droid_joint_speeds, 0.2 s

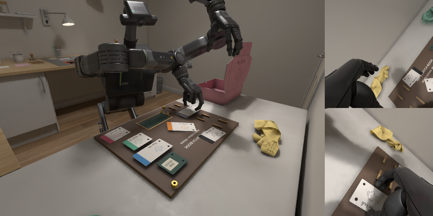R joints 124 -8 -92 98 67 -82 89, 444 192 805, 0 -1 -100, 93 36 0, 51, tips 15 14 124, 23 80 125, 6 80 125, -10 40 66, -21 39 59. L joints 148 44 -85 94 93 -97 50, 542 209 1067, 0 0 -100, -100 0 0, 96, tips 15 12 123, 21 -106 124, 4 -106 125, -13 -107 122, -28 -104 102. Torso joints 94. Camera 1016 -289 1121, -79 44 -42, 47 88 4

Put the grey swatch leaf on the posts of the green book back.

[-0.02, -0.02, -0.05, 0.02, -0.08, 0.00, 0.05, 0.47, 0.000, 0.000, 0.000, 0.000, 0.000, 0.000, 0.000, 0.000, 0.000, 0.000, 0.000, 0.000, 0.000, 0.000, 0.000, 0.00, 0.00, 0.00, 0.00, 0.00, 0.00, 0.00, 0.00, 0.000, 0.000, 0.000, 0.000, 0.000, 0.000, 0.000, 0.000, 0.000, 0.000, 0.000, 0.000, 0.000, 0.000, 0.000, 0.000]
